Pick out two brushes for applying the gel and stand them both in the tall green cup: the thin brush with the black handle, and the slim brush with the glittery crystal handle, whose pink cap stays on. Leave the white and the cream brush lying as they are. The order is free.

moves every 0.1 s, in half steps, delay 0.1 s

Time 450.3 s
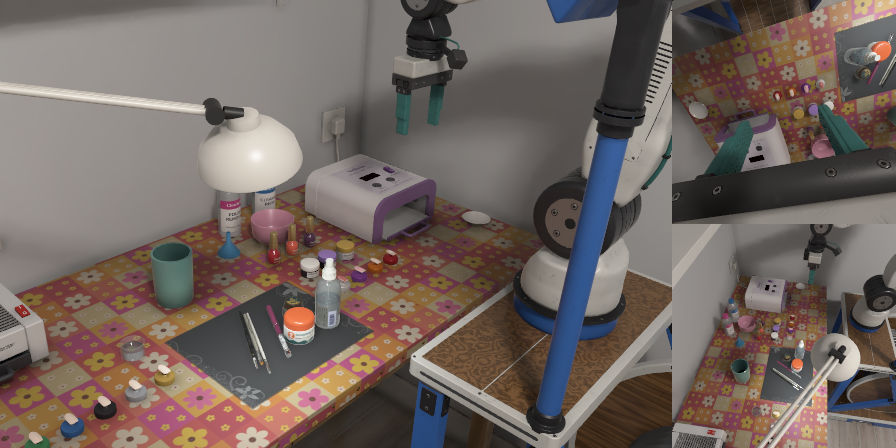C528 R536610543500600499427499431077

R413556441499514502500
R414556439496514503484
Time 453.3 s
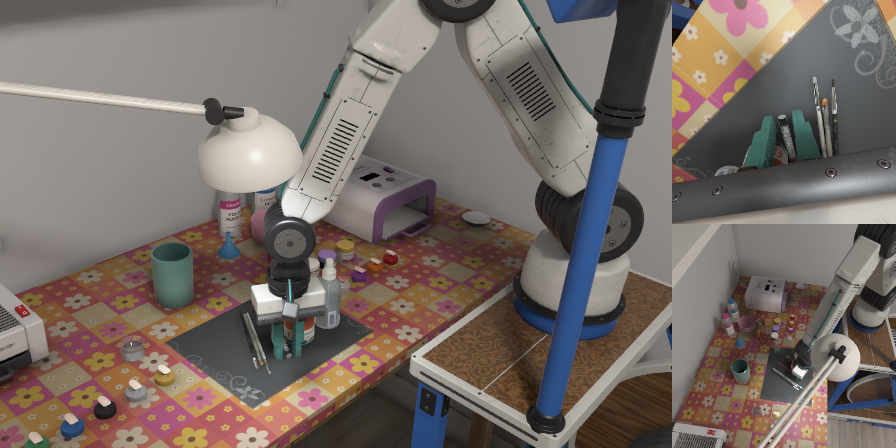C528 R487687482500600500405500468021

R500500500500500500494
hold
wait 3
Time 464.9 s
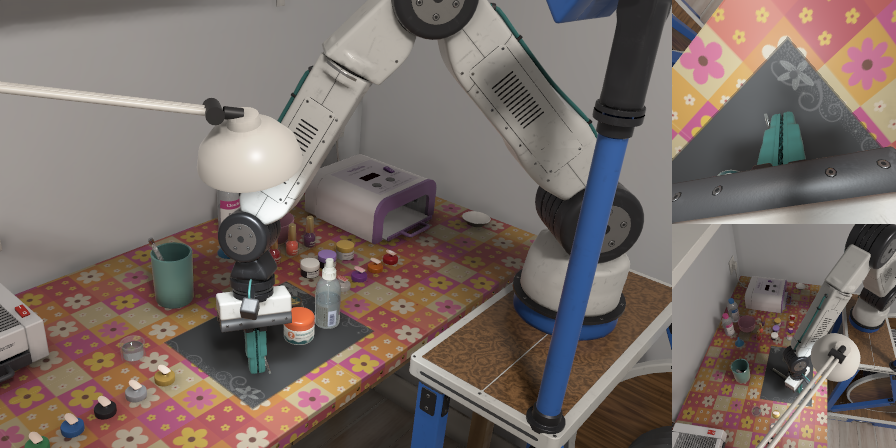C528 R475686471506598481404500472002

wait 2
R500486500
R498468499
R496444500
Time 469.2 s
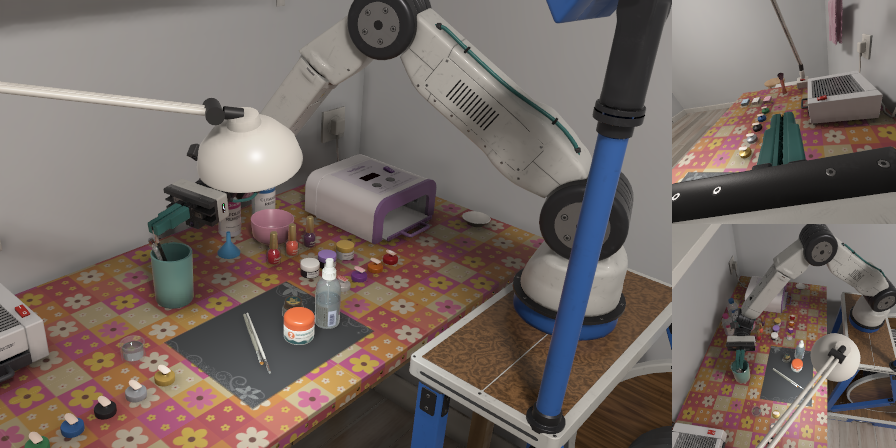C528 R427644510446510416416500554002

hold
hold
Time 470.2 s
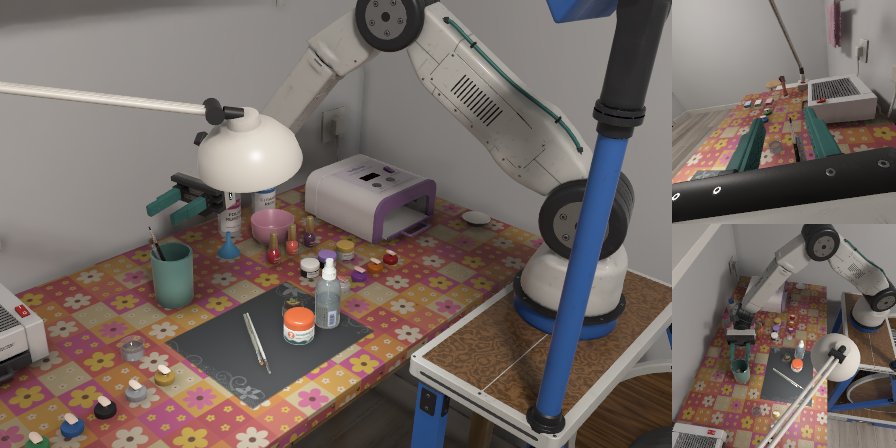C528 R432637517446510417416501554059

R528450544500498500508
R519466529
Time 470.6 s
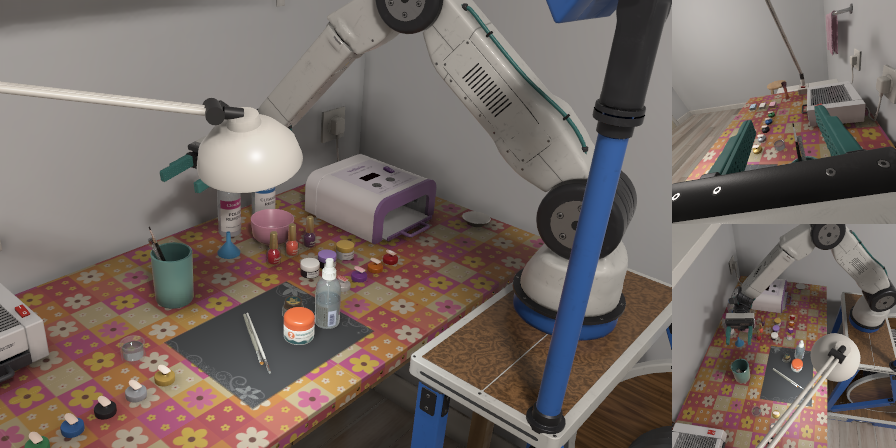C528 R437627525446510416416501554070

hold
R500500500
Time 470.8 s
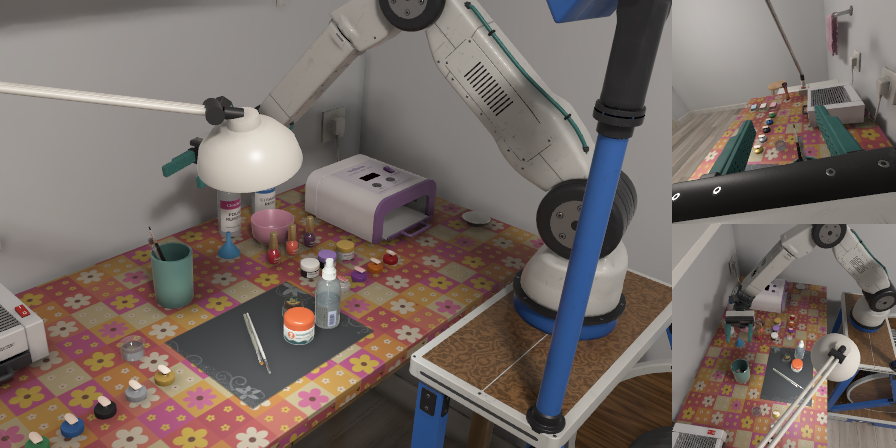C528 R437627526447510416416501554070

hold
hold
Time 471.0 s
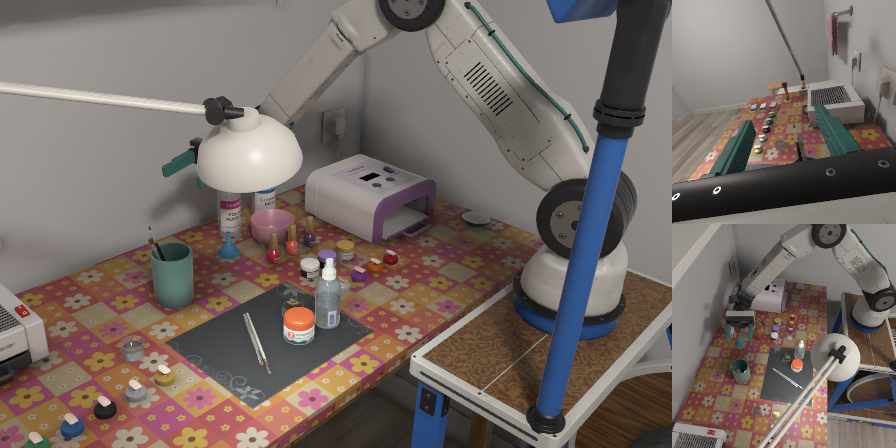C528 R437627526447510416416501554070

hold
hold
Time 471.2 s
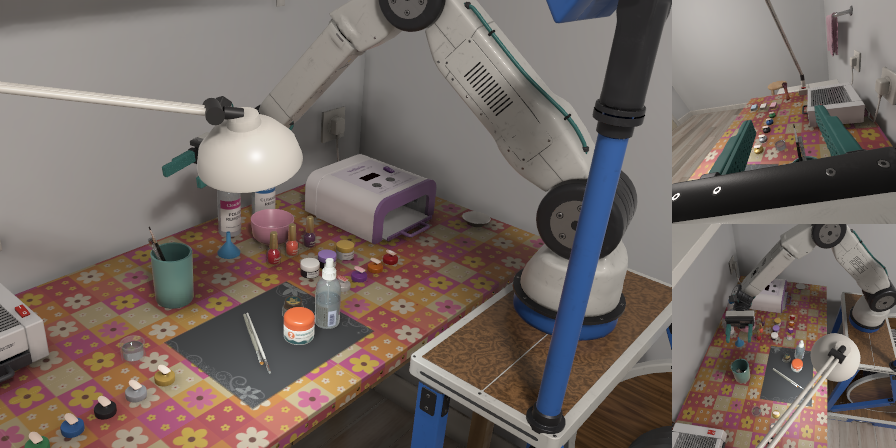C528 R437627526447510416416501554070

hold
hold
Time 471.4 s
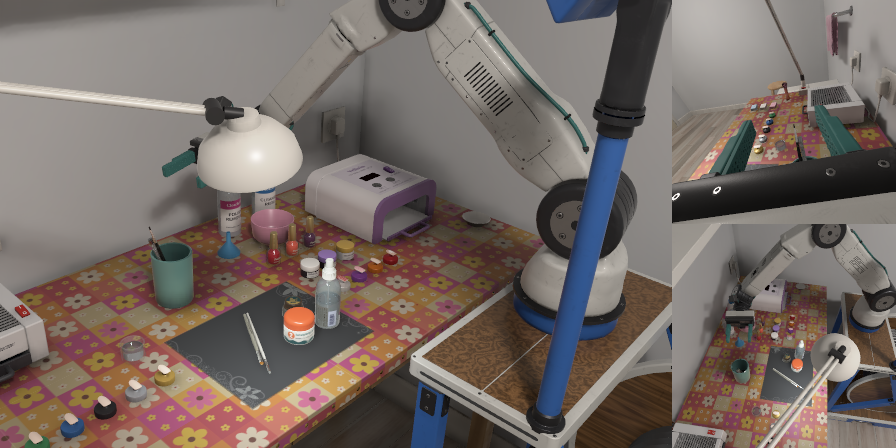C528 R437627526447510416416501554070

done
